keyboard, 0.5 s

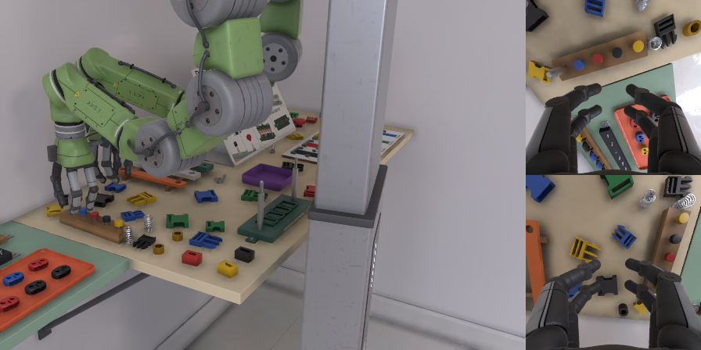R -330 565 1393, 14 99 -6, -35 0 -94, 34, tips 18 -25 146, 18 25 147, -18 25 147, -18 -25 147. L -376 564 1223, 0 100 0, 66 0 -75, 34, tips 19 25 147, 18 -25 147, -18 -25 147, -18 25 147. Base. Camera 657, 1 37 93, 100 -4 0

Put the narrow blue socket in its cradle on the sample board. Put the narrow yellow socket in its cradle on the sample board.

R> a4 f8 w32 L> a29 r28 w45 i5 q19 l3
